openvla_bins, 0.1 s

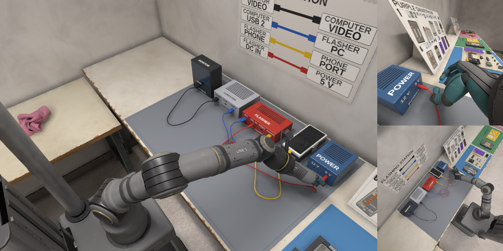R 389 157 790, 63 23 74, 55 55 -63, 11, tips 14 23 91, 14 56 92, 5 37 62. Base. Camera 796, -11 -70 -70

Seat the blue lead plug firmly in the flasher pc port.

128 128 128 128 128 128 37 128 128 128 128 128 128 128 128 128 128 128 128
